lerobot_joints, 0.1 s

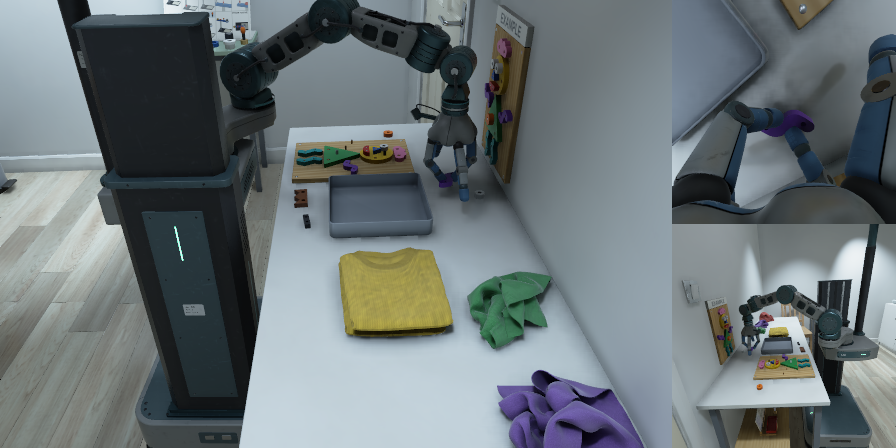R joints 40 70 52 62 0 66 -28, 22 -582 46, 0 0 -100, 16 -99 0, 10, tips 0 -14 157, 113 0 147, 0 15 157, -113 0 147. Torso joints 508. Base. Camera -1126 -370 644, 84 4 -54, 3 -100 -3
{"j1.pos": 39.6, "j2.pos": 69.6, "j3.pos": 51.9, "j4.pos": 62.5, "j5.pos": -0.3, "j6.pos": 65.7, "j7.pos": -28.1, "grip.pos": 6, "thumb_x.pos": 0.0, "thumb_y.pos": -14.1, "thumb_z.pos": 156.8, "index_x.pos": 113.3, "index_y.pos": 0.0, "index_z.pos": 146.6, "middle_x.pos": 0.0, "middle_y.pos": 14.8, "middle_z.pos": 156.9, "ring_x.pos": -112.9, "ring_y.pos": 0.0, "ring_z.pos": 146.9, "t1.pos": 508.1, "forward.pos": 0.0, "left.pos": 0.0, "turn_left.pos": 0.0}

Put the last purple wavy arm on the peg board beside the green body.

{"j1.pos": 33.8, "j2.pos": 74.0, "j3.pos": 45.2, "j4.pos": 67.9, "j5.pos": -0.2, "j6.pos": 67.1, "j7.pos": -26.8, "grip.pos": 0, "thumb_x.pos": 0.0, "thumb_y.pos": -5.0, "thumb_z.pos": 152.6, "index_x.pos": 106.3, "index_y.pos": 0.0, "index_z.pos": 151.6, "middle_x.pos": 0.0, "middle_y.pos": 0.6, "middle_z.pos": 148.9, "ring_x.pos": -105.9, "ring_y.pos": 0.0, "ring_z.pos": 151.9, "t1.pos": 508.1, "forward.pos": 0.0, "left.pos": 0.0, "turn_left.pos": 0.0}
